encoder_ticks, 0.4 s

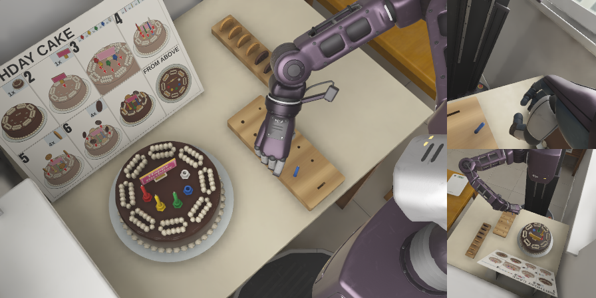R joints 90 55 -116 120 120 -51 -68, 307 -110 124, -14 0 -99, -42 91 6, 7, tips 15 25 90, 15 54 91, 6 36 62, -8 34 55, -18 33 50. Torso joints 651. Base. Camera 140 213 991, 28 -28 -92, -72 -70 -1
3070,2678,729,3418,3412,1465,1274,7,15,25,90,15,54,91,6,36,62,-8,34,55,-18,33,50,651,0,0,2048

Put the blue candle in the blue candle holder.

3049,2728,680,3408,3399,1464,1212,7,15,26,90,15,54,91,6,36,62,-8,33,55,-17,33,50,650,0,0,2048
